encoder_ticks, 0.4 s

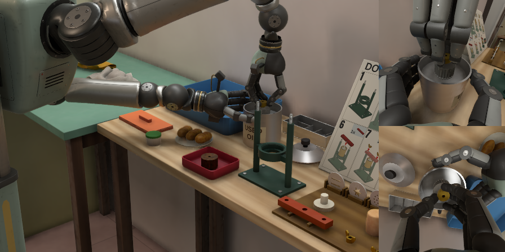R joints -54 130 39 89 -66 26 26, 556 -413 978, 0 8 -100, -14 99 7, 18, tips 0 -15 144, 23 8 144, 0 21 148, -23 7 143. L joints 38 -11 -66 66 -6 -8 119, 550 -393 943, 41 -90 -13, -91 -41 -1, 101, tips 0 65 144, 23 -52 146, 0 -55 146, -23 -54 146. Torso joints 732. Base. Camera -899 -1193 1584, 75 54 -38, 57 -82 -2
1436,3528,2487,3059,1301,2346,2348,18,0,-15,144,23,8,144,0,21,148,-23,7,143,2478,1919,1299,2800,1979,1962,3407,101,0,65,144,23,-52,146,0,-55,146,-23,-54,146,732,0,0,2048

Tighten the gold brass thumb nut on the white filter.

1449,3495,2499,3106,1305,2297,2818,3,0,-1,138,23,6,143,0,2,142,-23,8,143,2478,1918,1299,2797,1981,1962,3407,86,0,60,145,23,-52,146,0,-54,146,-23,-53,147,732,0,0,2048
